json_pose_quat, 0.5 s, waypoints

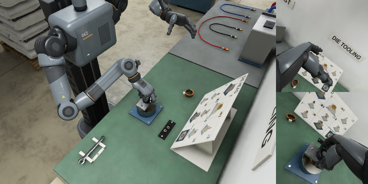R 438 4 106, 2 -3 -100, 100 8 2, 45, tips 17 14 124, 26 75 124, 6 77 125, -14 43 57. L 468 229 404, 61 -75 -27, -78 -62 -3, 96, tips 17 13 122, 29 -106 123, 6 -107 125, -18 -107 121. Base. Camera 831 -518 918, -43 49 -76, 78 63 -3
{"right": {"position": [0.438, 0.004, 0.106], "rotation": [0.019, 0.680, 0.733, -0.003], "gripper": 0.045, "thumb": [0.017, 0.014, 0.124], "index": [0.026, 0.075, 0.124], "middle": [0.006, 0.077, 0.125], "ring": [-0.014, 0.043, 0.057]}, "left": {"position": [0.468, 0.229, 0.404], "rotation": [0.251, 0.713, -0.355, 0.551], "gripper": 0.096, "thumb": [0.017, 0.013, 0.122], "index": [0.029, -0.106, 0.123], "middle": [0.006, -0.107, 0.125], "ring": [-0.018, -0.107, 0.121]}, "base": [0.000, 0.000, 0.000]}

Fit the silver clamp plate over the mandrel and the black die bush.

{"right": {"position": [0.439, 0.003, 0.111], "rotation": [0.019, 0.682, 0.731, -0.002], "gripper": 0.030, "thumb": [0.019, 0.037, 0.120], "index": [0.025, 0.068, 0.124], "middle": [0.006, 0.064, 0.122], "ring": [-0.013, 0.043, 0.057]}}
